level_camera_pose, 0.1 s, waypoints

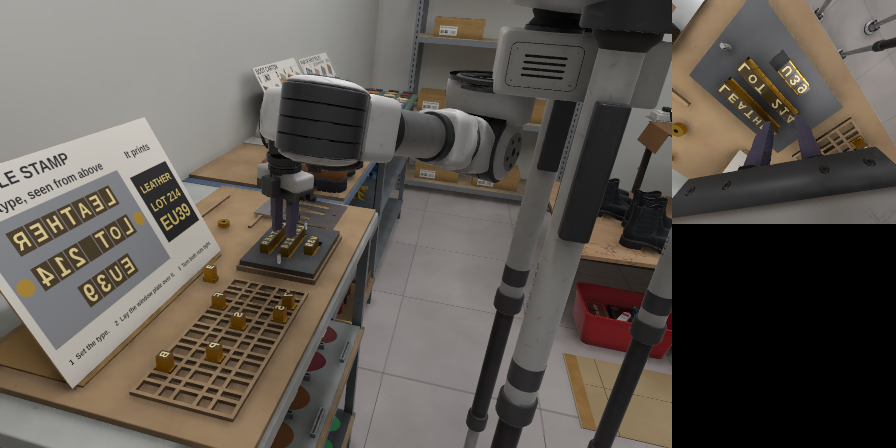R -77 412 870, 0 100 1, 73 0 -68, 30. Base. Camera 502, 3 42 91, 100 -6 0
R481603468500600501573500432030 B500500500

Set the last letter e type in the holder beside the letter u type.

R463603458500600500524500403030
